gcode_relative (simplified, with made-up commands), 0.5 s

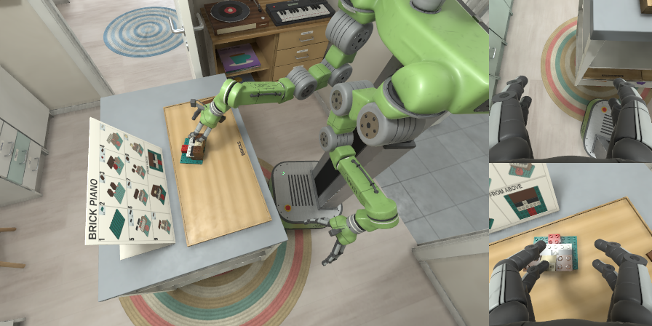R 621 -12 114, 62 -6 -78, -9 -100 1, 74, tips 18 -45 147, 18 45 147, -18 45 147, -18 -45 147. L 168 421 -10, 52 16 -84, 27 -96 -2, 126, tips 18 74 147, 18 -74 147, -18 -74 147, -18 74 147. Base. Camera 451 547 835, -2 -48 -88, -100 4 1

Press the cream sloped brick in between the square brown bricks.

T1 G91 G1 X-0.4 Y0.4 Z-11.1 A0.0 B0.0 C0.0 S73.8
